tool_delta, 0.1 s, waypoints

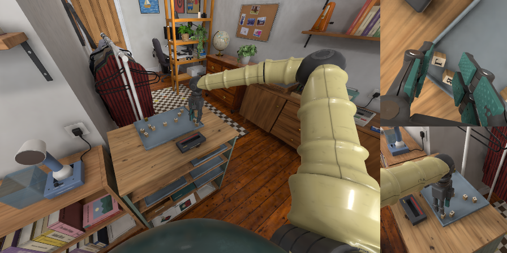R 35 530 695, -1 100 0, -88 -1 48, 38. Camera 612, 0 66 75, 100 0 0

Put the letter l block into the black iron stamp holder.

R500500500500500499500
